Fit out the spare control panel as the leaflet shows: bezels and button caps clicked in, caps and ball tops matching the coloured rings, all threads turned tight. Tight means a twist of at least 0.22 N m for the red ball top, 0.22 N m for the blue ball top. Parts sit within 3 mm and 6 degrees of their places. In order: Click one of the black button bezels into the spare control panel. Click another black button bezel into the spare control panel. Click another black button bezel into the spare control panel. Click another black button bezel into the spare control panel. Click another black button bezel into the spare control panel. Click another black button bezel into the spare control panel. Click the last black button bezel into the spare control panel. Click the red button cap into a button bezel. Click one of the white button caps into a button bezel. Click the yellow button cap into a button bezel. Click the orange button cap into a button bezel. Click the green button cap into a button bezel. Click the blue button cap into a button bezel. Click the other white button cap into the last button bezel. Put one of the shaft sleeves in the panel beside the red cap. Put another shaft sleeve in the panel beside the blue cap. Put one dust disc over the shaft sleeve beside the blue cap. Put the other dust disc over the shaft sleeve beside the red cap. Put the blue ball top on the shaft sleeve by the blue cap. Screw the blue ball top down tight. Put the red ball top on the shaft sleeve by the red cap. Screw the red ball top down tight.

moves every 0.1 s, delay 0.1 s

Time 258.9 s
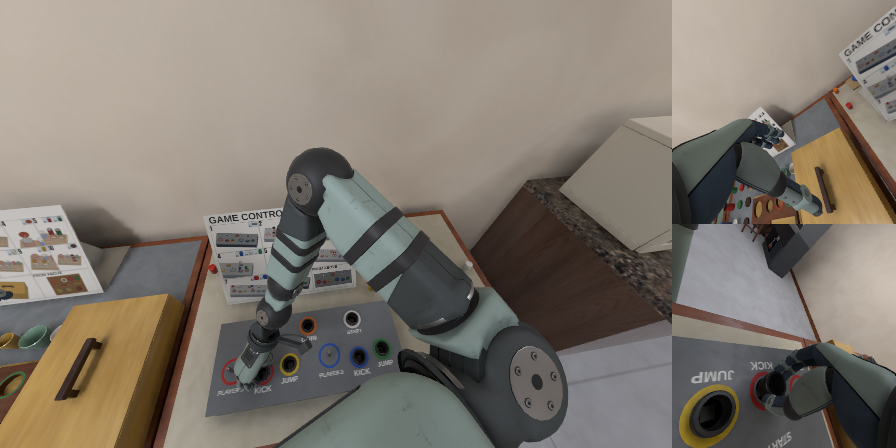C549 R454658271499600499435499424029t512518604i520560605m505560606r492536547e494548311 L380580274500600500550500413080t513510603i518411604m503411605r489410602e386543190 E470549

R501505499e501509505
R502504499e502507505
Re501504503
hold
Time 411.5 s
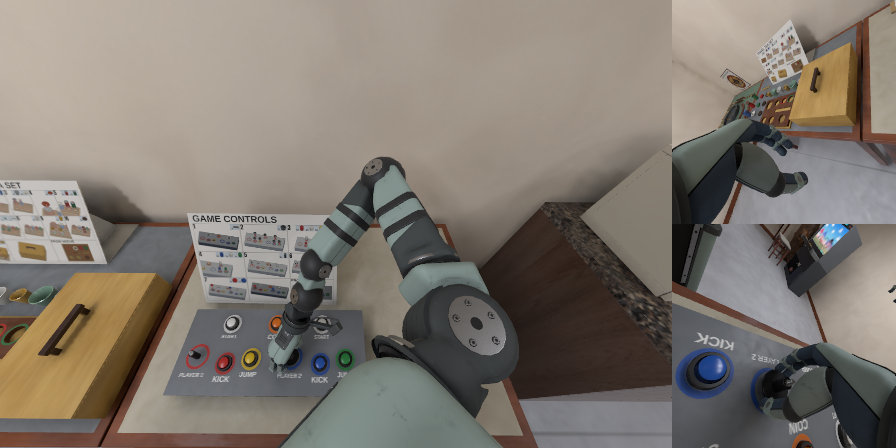C549 R470661280500600499436500423036t512514605i520562605m505563605r492535549e523572343 L365600207501600501579500438034t513484605i520438605m505438606r492466555e416563138 E458549

hold
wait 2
Rt501503500i500498500m500498500
R502500500t500499500i500499500m500499500
Ri500501500m500501500
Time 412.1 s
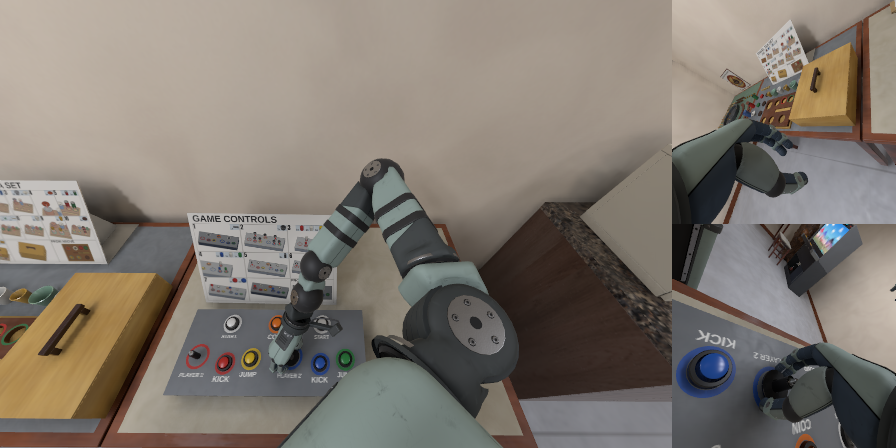C549 R470661280500600499436500423037t513513605i520562605m505563606r492535549e523573343 L365600207501600501579500438034t513484605i520438605m505438606r492466555e416563138 E458549

hold
Rt500499500i500502500m500502500
R501498500i500502500m500502500
R501492500t500495500i500505500m500505500
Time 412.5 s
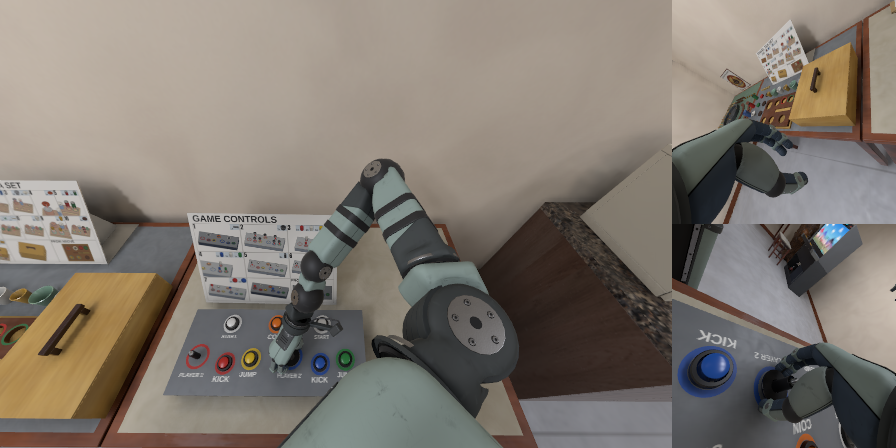C549 R470661280500600499436500423040t512512605i520564605m505565606r492535549e523573343 L365600207501600501579500438034t513484605i520438605m505438606r492466555e416563138 E458549

R501484500t500493500i500509500m500508500r500499503e504491500
R501475500t500493500i500510500m500509500r500499504e506483500
R502468503500501500500r500499505e510478499
R502463513500505500500
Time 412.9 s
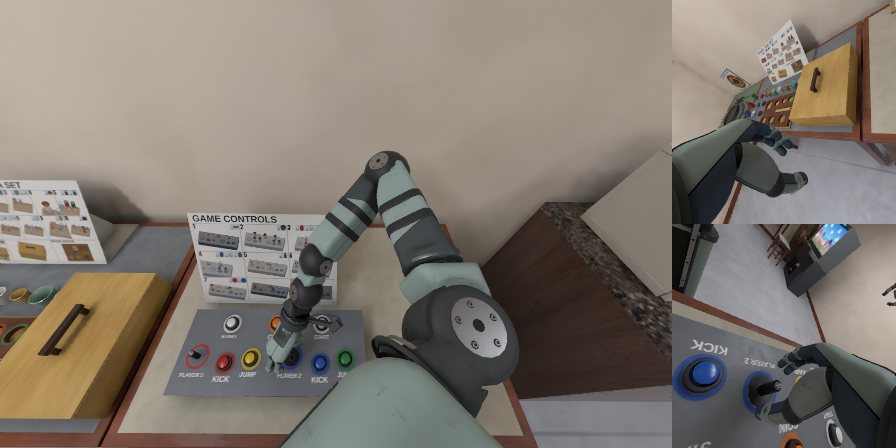C549 R470651281500600499436500424057t512505605i520574606m505574606r492534553e526566343 L365600207501600501579500438034t513484605i520438605m505438606r492466555e416563138 E458549

R503459526500509500500r500500502
R504459534500510500500r500500501
R504462538500510500500r500500501
R504463540500511499500
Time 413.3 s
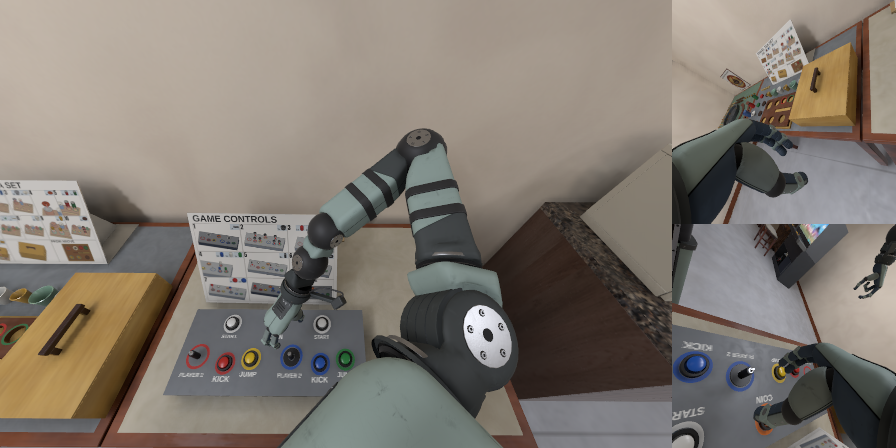C549 R471637292500600499427499432059t512504605i520575605m505575606r492534555e538557343 L365600207501600501579500438034t513484605i520438605m505438606r492466555e416563138 E458549

R504464542500511499500
R503467542500511500500
R503468543500511500500
R504470544501510500500e521499493
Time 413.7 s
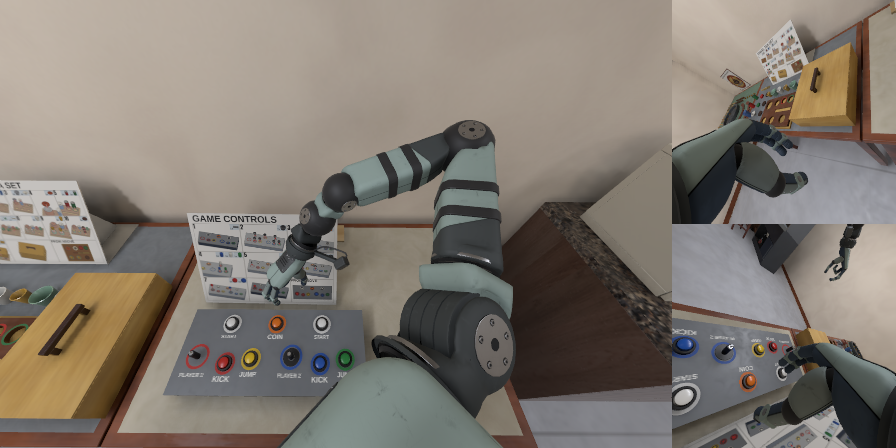C549 R472620312500600499416499446059t512504605i520575605m505575606r492534555e557551338 L365600207501600501579500438034t513484605i520438605m505438606r492466555e416563138 E458549

R504471545501510500500
R504473547500511500500
R504475548500511499500
R505478549500511499500
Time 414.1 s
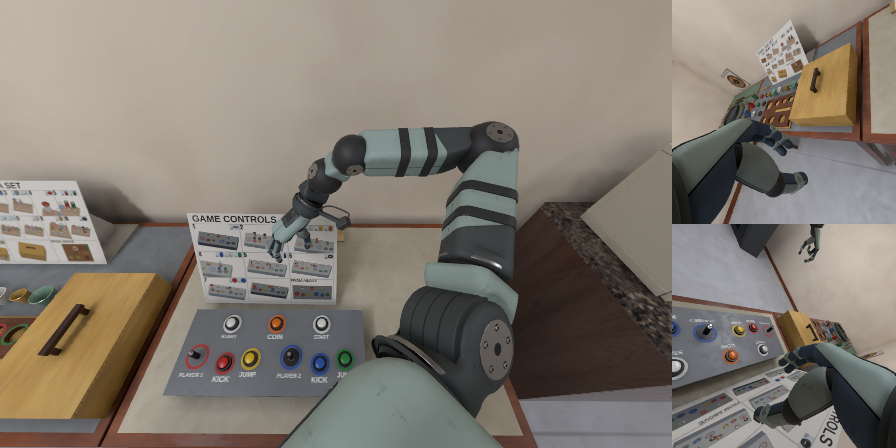C549 R473609332500600499408499460059t512504605i520575605m505575606r492534555e562550335 L365600207501600501579500438034t513484605i520438605m505438606r492466555e416563138 E458549

R504482550501511500500
R504487551501511500500
R505491553501510500500
R505499553500510500500
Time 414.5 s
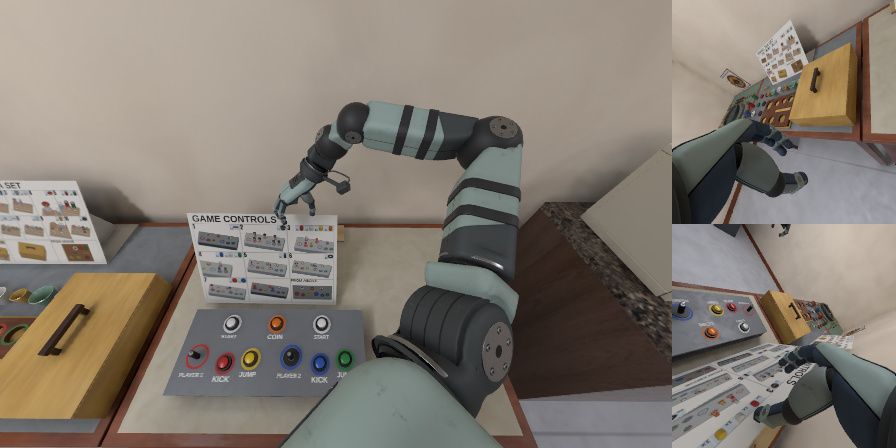C549 R475603354500600499403499475059t512504605i520575605m505575606r492534555e560548335 L365600207501600501579500438034t513484605i520438605m505438606r492466555e416563138 E458549

R505507551500511500500
R504518549500511500500
R504526545501511500500
R504535539501511500500
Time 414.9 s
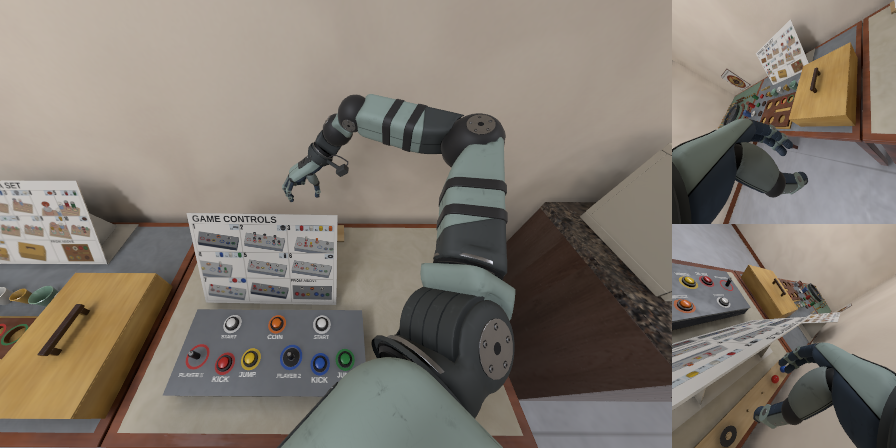C549 R477610375500600499400500490059t512504605i520575605m505575606r492534555e554549338 L365600207501600500579500438034t513484605i520438605m505438606r492466555e416563138 E458549

R504540533501511500500
R503545527501511500500
R502548521501511500500e491528509
R502550516501511500500
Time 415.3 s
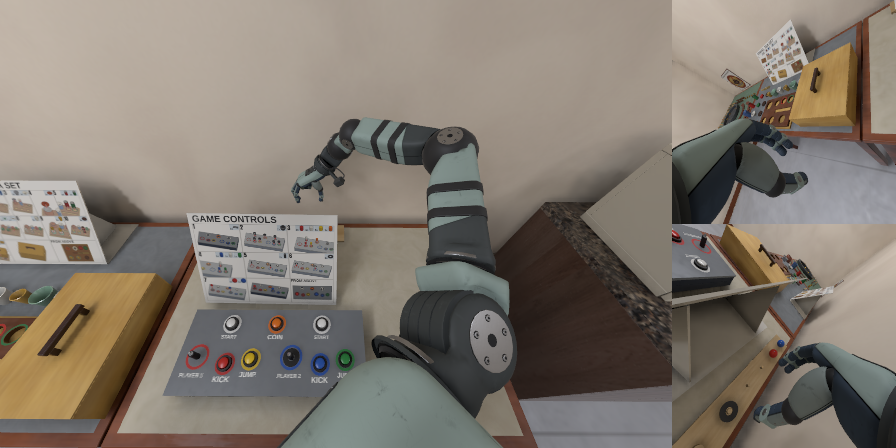C549 R478626386501600499400501504059t512504605i520575605m505575606r492534555e550555340 L365600207501600500579500438034t513484605i520438605m505438606r492466555e416563138 E458549

R502551513500511501500
R502552509500511501500
R502553506501511500500
R501551504501510500500
